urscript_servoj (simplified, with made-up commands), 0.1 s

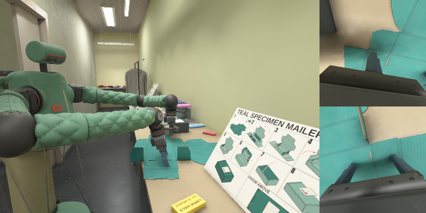R joints 88 46 -94 104 75 -75 51, 823 -188 17, 26 4 -96, 17 -99 0, 104. L joints 78 34 -76 95 80 -98 69, 821 104 40, 0 0 -100, 17 -99 0, 0. Torso joints 581. Base. Camera 918 -970 404, -15 97 -17, 99 15 -1
right: servoj([1.5402, 0.7974, -1.6409, 1.8234, 1.3127, -1.3126, 0.8967])
right: rq_move(15)
left: servoj([1.3582, 0.5865, -1.3264, 1.6576, 1.3993, -1.7095, 1.2065])
left: rq_move(255)
set_torso([0.581])
set_base([0.000, 0.000, 0.0000])

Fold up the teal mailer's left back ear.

right: servoj([1.5257, 0.7907, -1.6547, 1.8154, 1.2959, -1.3039, 0.8988])
right: rq_move(14)
left: servoj([1.3557, 0.6026, -1.3193, 1.6139, 1.3932, -1.6978, 1.1460])
set_torso([0.580])
